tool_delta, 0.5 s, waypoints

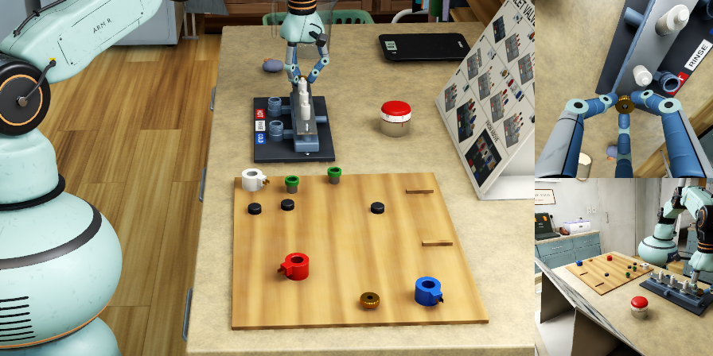R 63 761 1758, 0 100 0, -100 0 9, 25, tips 0 -18 147, 18 9 147, -19 12 147. Base. Camera 1697, -1 50 87, 100 2 0

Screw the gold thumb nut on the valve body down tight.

R500500501500500625483t500512494i480493489m518489491 B500500500
